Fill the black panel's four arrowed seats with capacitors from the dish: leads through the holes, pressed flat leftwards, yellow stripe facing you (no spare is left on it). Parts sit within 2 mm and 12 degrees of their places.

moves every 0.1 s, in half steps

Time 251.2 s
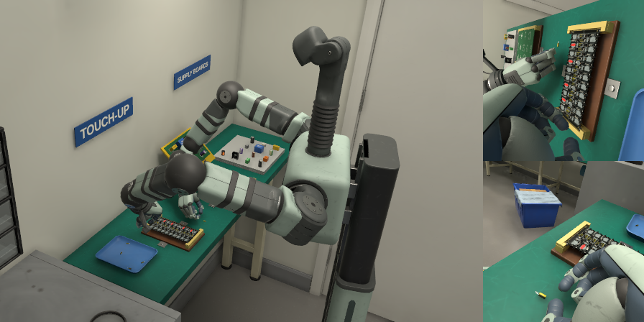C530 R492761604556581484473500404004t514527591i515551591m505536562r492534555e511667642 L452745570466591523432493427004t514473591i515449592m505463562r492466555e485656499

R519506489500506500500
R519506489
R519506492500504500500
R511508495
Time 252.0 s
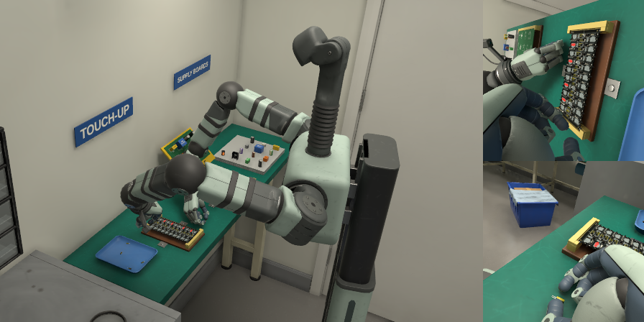C530 R496765602556581482469500405004t514527591i515551591m505536562r492534555e510668642 L452745570466591523432493427004t514473591i515449592m505463562r492466555e485656499

hold
hold
R502498496
R500498493500498500500
R500498493
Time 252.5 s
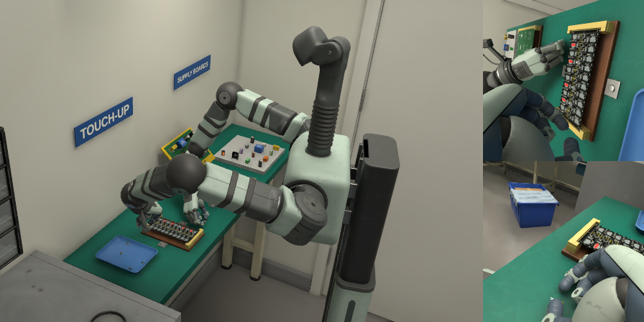C530 R496765601556581482470500405004t514527591i515551591m505536562r492534555e510668641 L452745570466591523432493427004t514473591i515449592m505463562r492466555e485656499

R501498494
R501498494
R501498494
hold
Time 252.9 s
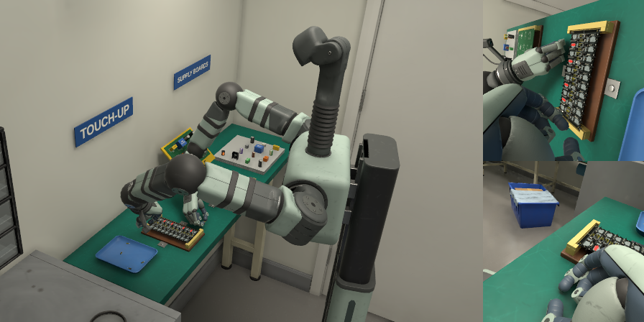C530 R496764600556581482470500405004t514527591i515551591m505536562r492534555e510668641 L452745570466591523432493427004t514473591i515449592m505463562r492466555e485656499

hold
R499500503
R498500504
R497500507
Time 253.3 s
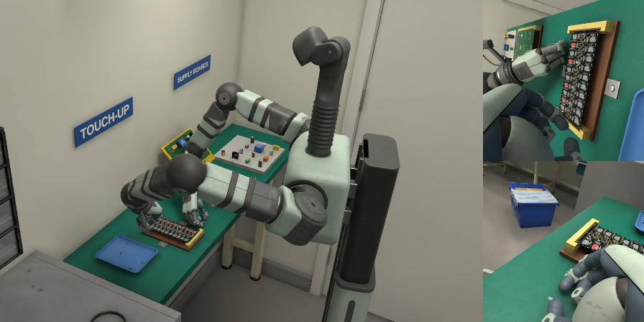C530 R495765601556581482470500405004t514527591i515551591m505536562r492534555e510668641 L452745570466591523432493427004t514473591i515449592m505463562r492466555e485656499

R497500507
hold
hold
hold
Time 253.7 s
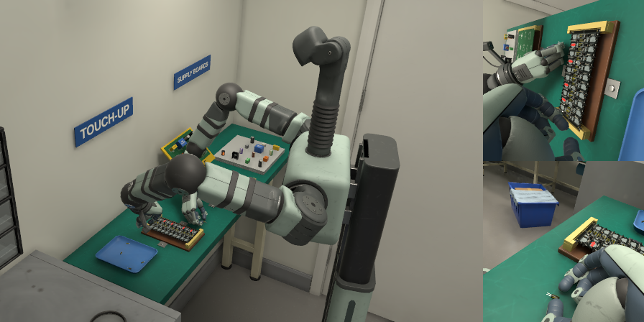C530 R495765602556581482470500405004t514527591i515551591m505536562r492534555e510668642 L452745570466591523432493427004t514473591i515449592m505463562r492466555e485656499

hold
Rt500504500i500497501
Rt500505500i500496501
Rt500505500i500495500
Rt500504500i500494500
Rt500503500i501494499
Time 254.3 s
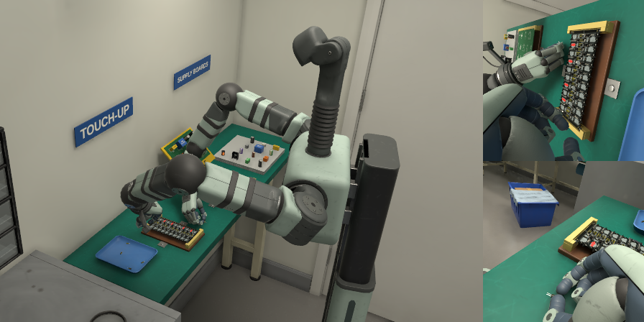C530 R495765602556581482470500405000t514532591i515546592m505536562r492534555e510668642 L452745570466591523432493427004t514473591i515449592m505463562r492466555e485656499

Rt500503500
Rt500500499i500498499
Rt501502498i501497498m500500498r500500499
Rm500500497r500500498
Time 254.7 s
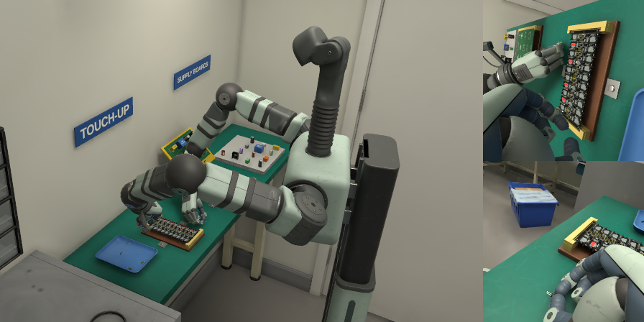C530 R495765602556581482470500405000t514532591i516544592m505536562r492534555e510668642 L452745570466591523432493427004t514473591i515449592m505463562r492466555e485656499

Rt501503498i501496498r500500497
Ri500497498m500500497
R502496499r500500498
R502492499t500503499r500501498
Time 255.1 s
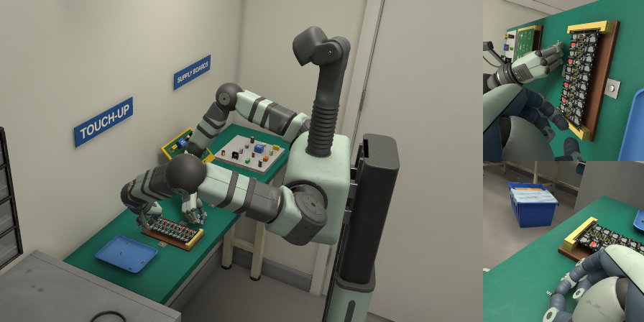C530 R495765602556581482470500405000t515532591i516544592m505536558r492534552e510668641 L452745570466591523432493427004t514473591i515449592m505463562r492466555e485656499

R502488499
R502482499
R503484498
R504492499
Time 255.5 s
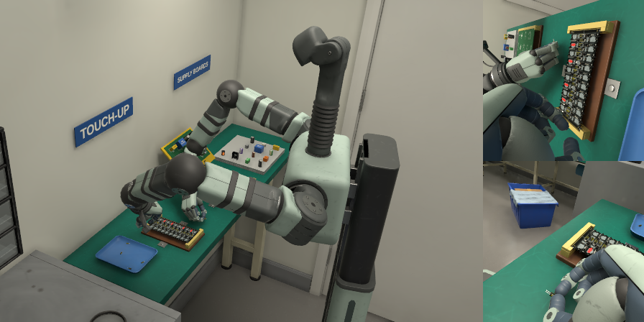C530 R495762602556581482470500405000t515532591i516544592m505536558r492535551e511666642 L452745570466591523432493427004t514473591i515449592m505463562r492466555e485656499

hold
hold
hold
R499486496501496504500
R497474492502492511500
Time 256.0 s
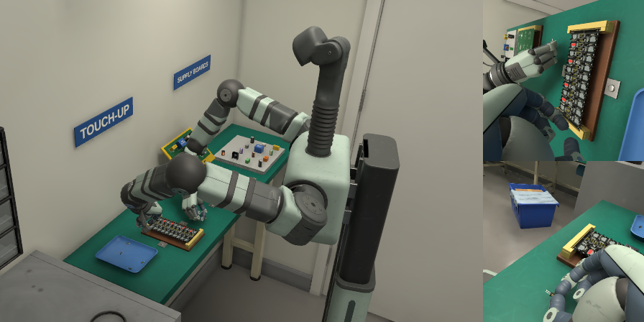C530 R494761602555582483471500404000t515532591i516544592m505536558r492535551e511665641 L452745570466591523432493427004t514473591i515449592m505463562r492466555e485656499

R497472488504484517500
R496476486506478523500
R494478484505476526500
R494480484503476527500
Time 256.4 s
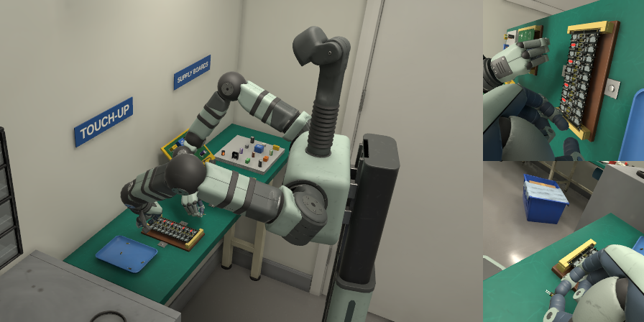C530 R493756600546589492483500402000t515532591i516544592m505536558r492535551e511656634 L452745570466591523432493427004t514473591i515449592m505463562r492466555e485656499

R494480484502474528500
R494482484502476528500
R496484486501476526500
R496484486498476526500
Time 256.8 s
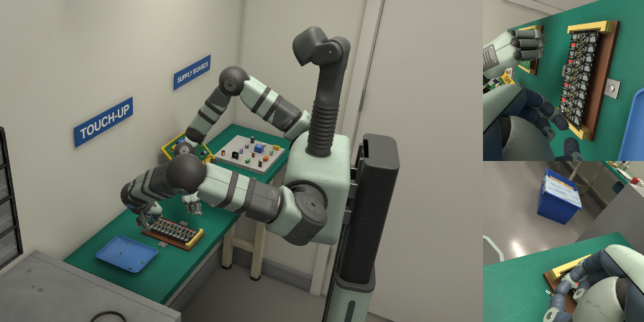C530 R491752596525597501503500400000t515532591i516544592m505536558r492535551e512649626 L452745570466591523432493427004t514473591i515449592m505463562r492466555e485656499

R494486487496476527500
R494488487497476528500 L503498501
R496492486496474527500
R494494487493476526500
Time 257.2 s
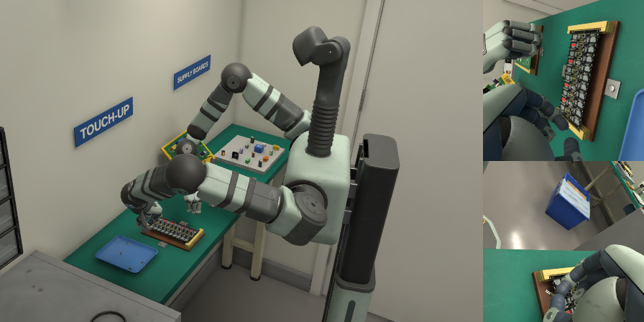C530 R488750593504600501522500402000t515532591i516544592m505536558r492535551e513644621 L452745570466591523432493427004t514473591i515449592m505463562r492466555e485656499

R495498489492476524500
R495500489492476524500
R495500489491476526500
R495498489488476525500
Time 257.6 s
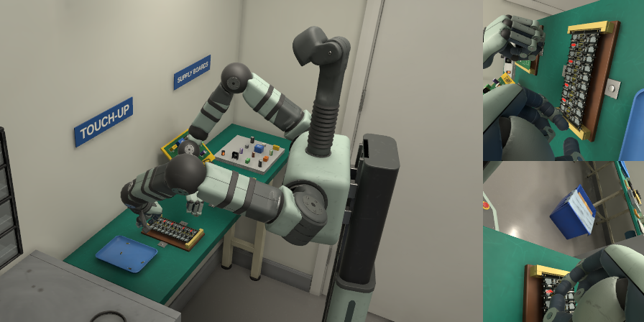C530 R486750591486599493540499408000t515532591i516544592m505536558r492535551e513644619 L452745570466591523432493427004t514473591i515449592m505463562r492466555e485656499

R495500489487476523500
R493500490487476523500
R493500490487474523500
R495502489487474523500
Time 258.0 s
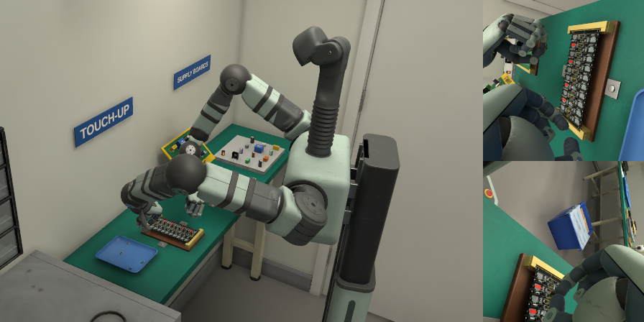C530 R484750588471593479556499417000t515532591i516544592m505536558r492535551e512645620 L452745570466591523432493427004t514473591i515449592m505463562r492466555e485656499

R493504490483476521500
R493504490482476519500
R494506492482476519500
R492506491482476519500
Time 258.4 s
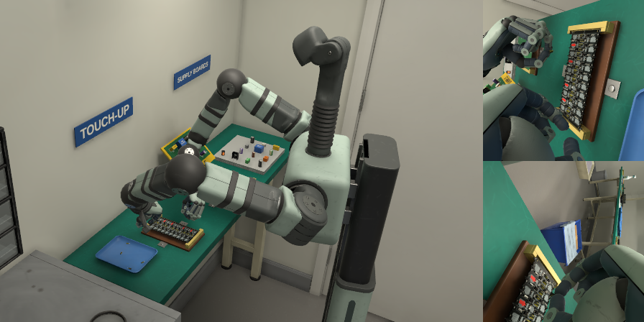C530 R482751585463584462571499429000t515532591i516544592m505536558r492535551e510650623 L452745570466591523432493427004t514473591i515449592m505463562r492466555e485656499

R492506491481476518500
R493506490479476516500
R492506488477476516500
R491504489477474516500
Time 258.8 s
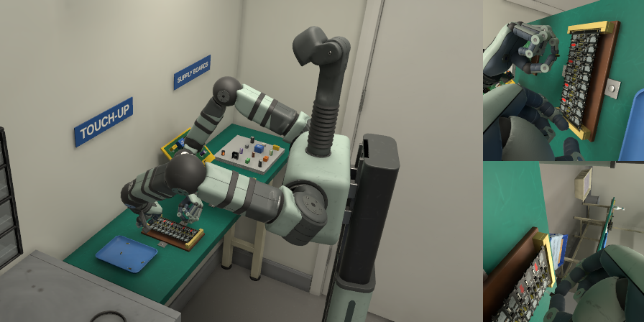C530 R479752582461572442582499443000t515532591i516544592m505536558r492535551e507659627 L452745570466591523432493427004t514473591i515449592m505463562r492466555e485656499

R492506491478474514500
R493508490479478512500
R496514493484484508500
R498518497492492506500
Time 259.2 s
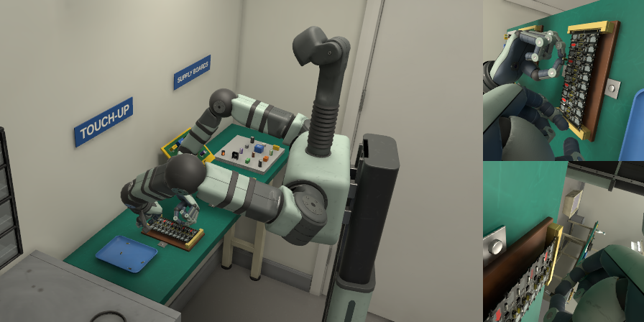C530 R477754580466558426591499458000t515532591i516544592m505536558r492535551e505671632 L452745570466591523432493427004t514473591i515449592m505463562r492466555e485656499

R501514497497498502500
R502506496
hold
hold
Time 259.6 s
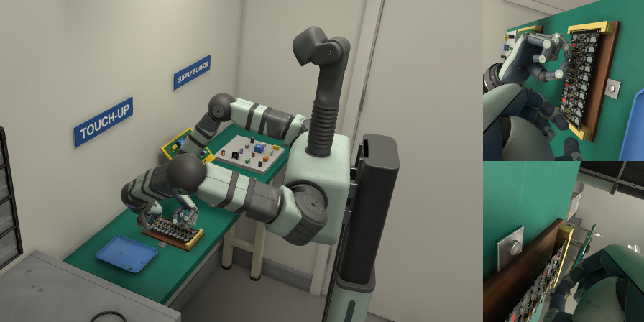C530 R477756580467557425591499459000t515532591i516544592m505536558r492535551e505674632 L452745570466591523432493427004t514473591i515449592m505463562r492466555e485656499

hold
R501500502
hold
R503500501
R503500501
hold
R503500501
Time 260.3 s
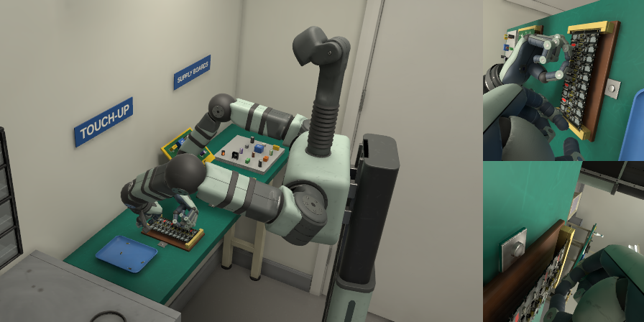C530 R477756580467557425591499459000t515532591i516544592m505536558r492535551e505674632 L452745570466591523432493427004t514473591i515449592m505463562r492466555e485656499

hold
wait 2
R502498499500496500500
R502498499500494500500
R503500501500494500500
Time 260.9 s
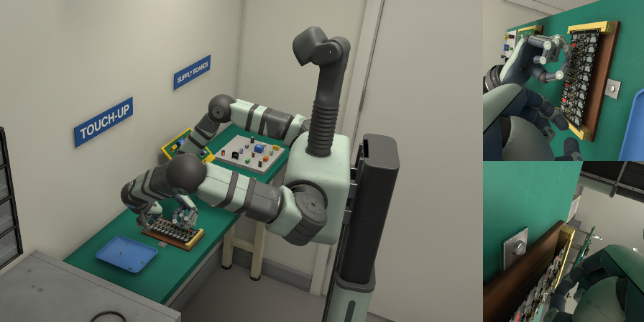C530 R477756580468557424592499461000t515532591i516544592m505536558r492535551e505675632 L452745570466591523432493427004t514473591i515449592m505463562r492466555e485656499

R501500502499494498500
R503500501499492498500
R502500499500494500500
hold
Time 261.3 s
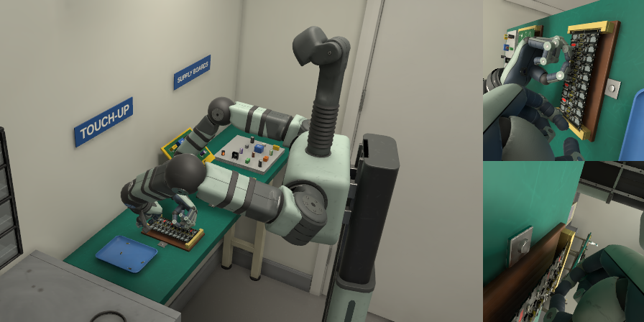C530 R477756581472557422594498465000t515532591i516544592m505536558r492535551e505678633 L452745570466591523432493427004t514473591i515449592m505463562r492466555e485656499

R503500498
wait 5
R503498501
R504498499500498500500
hold
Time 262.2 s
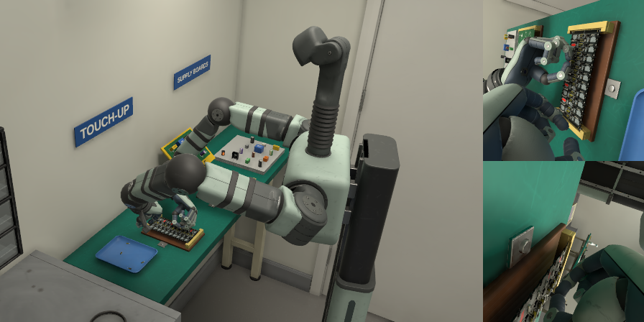C530 R477757581473557422594498466000t515532591i516544592m505536558r492535551e505678633 L452745570466591523432493427004t514473591i515449592m505463562r492466555e485656499

R503500501500500500500
hold
hold
hold
R503502501
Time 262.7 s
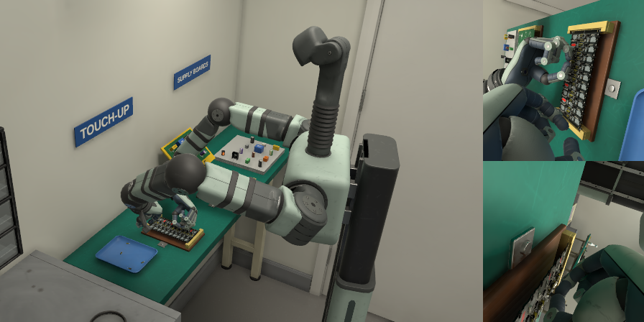C530 R477757581473557422594498466000t515532591i516544592m505536558r492535551e505678633 L452745570466591523432493427004t514473591i515449592m505463562r492466555e485656499

hold
hold
hold
R502498499
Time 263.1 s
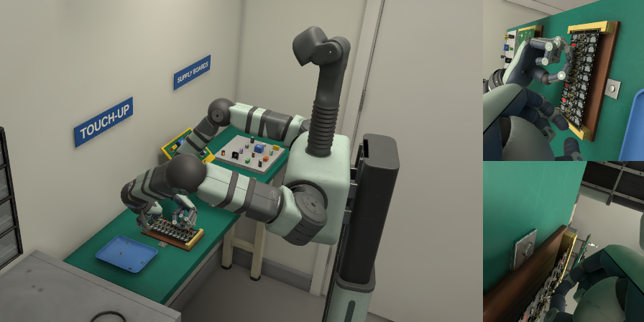C530 R477757581473557422594498466000t514532591i516544592m505536558r492535551e505678633 L452745570466591523432493427004t514473591i515449592m505463562r492466555e485656499

R502496499
R503494498
R503492498
R503496498
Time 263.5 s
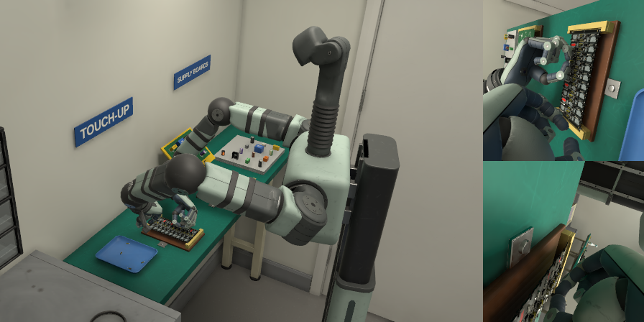C530 R477756581473557422594498466000t514532591i516544592m505536558r492535551e505678633 L452745570466591523432493427004t514473591i515449592m505463562r492466555e485656499

R503500498
hold
hold
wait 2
R502500499
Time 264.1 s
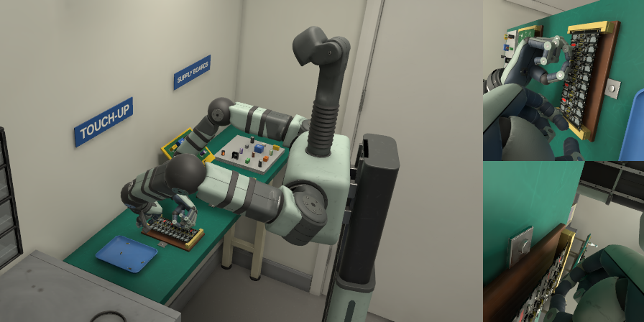C530 R477756581473557422594498466000t514532591i516544592m505536558r492535551e505678633 L452745570466591523432493427004t514473591i515449592m505463562r492466555e485656499

hold
hold
R503500498
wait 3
R503500501
R504502502
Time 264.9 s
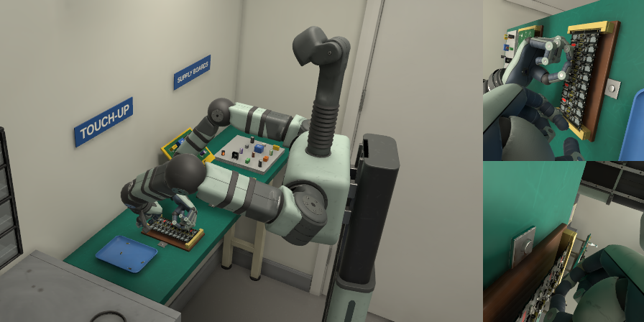C530 R477757581473557422594498466000t514532591i516544592m505536558r492535551e504678633 L452745570466591523432493427004t514473591i515449592m505463562r492466555e485656499

R504502502
hold
Rt501504497i501498499
hold
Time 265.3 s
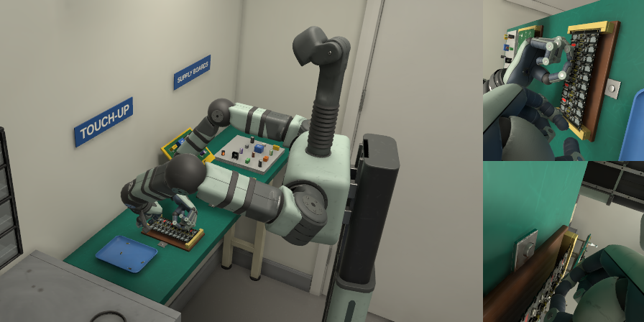C530 R477757581473557422594498466000t514532591i516544592m505536558r492535551e505679633 L452745570466591523432493427004t514473591i515449592m505463562r492466555e485656499

hold
hold
hold
R503496498
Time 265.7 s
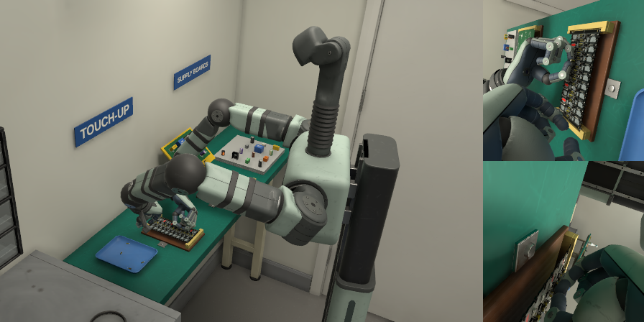C530 R477757581473557422594498466000t514533590i517545592m505536558r492535551e505679633 L452745570466591523432493427004t514473591i515449592m505463562r492466555e485656499

R503494498t501502499
R502492496
R503496498
R502500499
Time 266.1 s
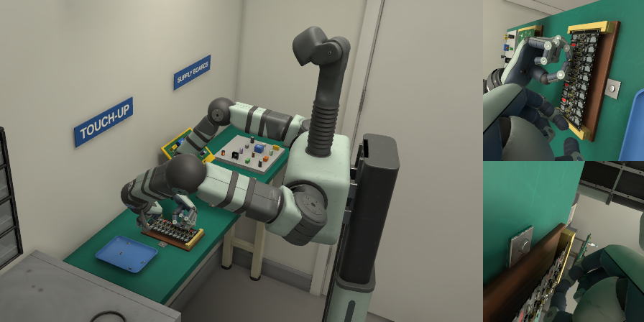C530 R477757581473557422594498466000t515533590i517545592m505536558r492535551e505678633 L452745570466591523432493427004t514473591i515449592m505463562r492466555e485656499

hold
hold
hold
R504488499502502499500
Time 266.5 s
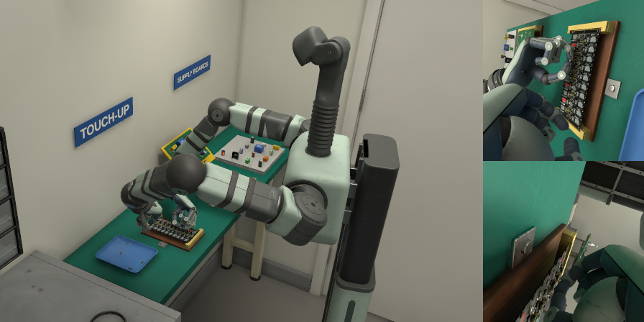C530 R477757581473557422594498466000t515533590i517545592m505536558r492535551e505678633 L452745570466591523432493427004t514473591i515449592m505463562r492466555e485656499

R506478501503504498500
R509478503511512495500
R512484507521520491500
R513490508524524489500
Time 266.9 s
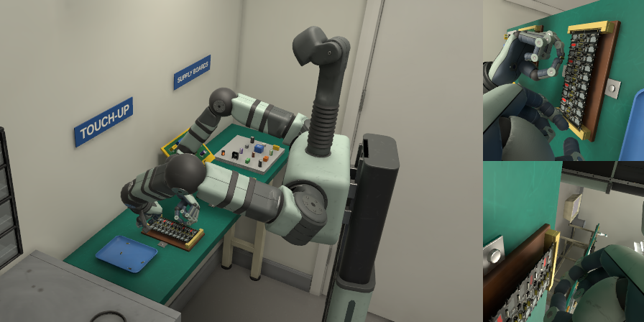C530 R478753582469564430591497458000t515533590i517545592m505536558r492535551e505668630 L452745570466591523432493427004t514473591i515449592m505463562r492466555e485656499

R513492508526524488500
R512494511524524486500
R512494511524524486500
R512492511522526486500
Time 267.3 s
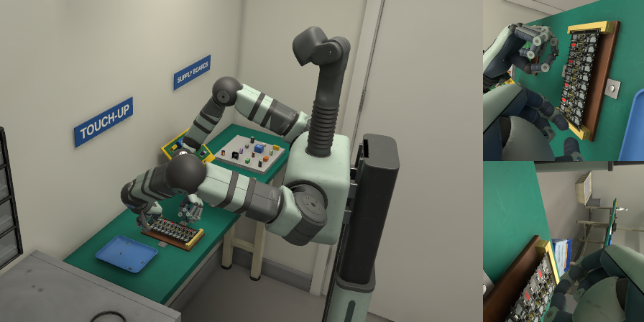C530 R481753585465580452580498440000t515533590i517545592m505536558r492535551e507657625 L452745570466591523432493427004t514473591i515449592m505463562r492466555e485656499

R511490509521526484500
R511490509519526482500t500502500i500496498
R511492509519524482500e511474491
R509494511518524481500e510480493
